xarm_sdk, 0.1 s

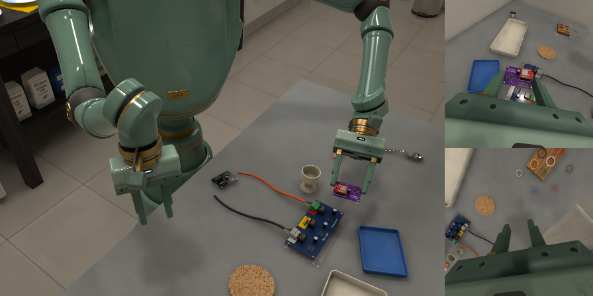R 572 -103 230, 18 5 -98, 9 -100 -3, 36. L 499 337 125, 69 -49 -54, -59 -80 -3, 59. Base. Camera 1061 -100 798, -73 18 -66, 23 97 1
right.set_servo_cartesian([571.8, -102.8, 229.6, -178.1, -10.7, 4.8])
right.set_gripper_position(278)
left.set_servo_cartesian([499.0, 336.7, 124.9, -176.9, -57.6, -39.1])
left.set_gripper_position(454)
base.move(0.0, 0.0, 0.0)

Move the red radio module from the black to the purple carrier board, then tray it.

right.set_servo_cartesian([571.8, -102.8, 229.5, -178.1, -10.6, 4.7])
left.set_servo_cartesian([542.4, 363.3, 99.3, -176.1, -57.4, -32.3])
left.set_gripper_position(375)
base.move(0.1, -0.1, 0.0)
